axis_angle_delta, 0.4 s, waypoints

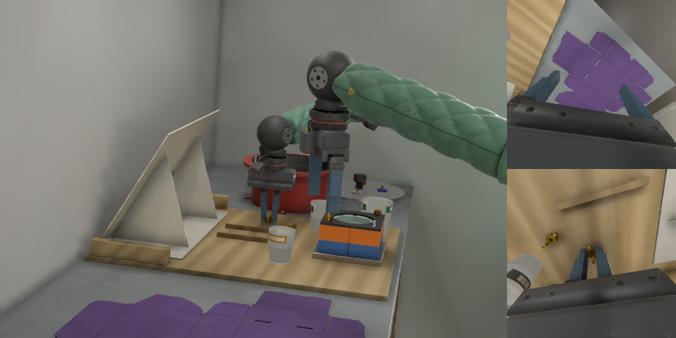R 779 -402 33, 0 1 -100, 91 -41 0, 16. L 824 196 234, 0 0 -100, 0 100 0, 110. Base. Camera 1236 1571 576, -20 -96 -21, -98 19 7

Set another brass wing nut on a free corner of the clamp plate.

right position: -2.7 4.1 5.9; rotation: -0.22 -0.93 0.28 0.1; gripper: 0.0
left position: 0.0 0.0 0.0; rotation: -0.72 -0.69 0.00 0.1
base: 0.0 0.0 0.0
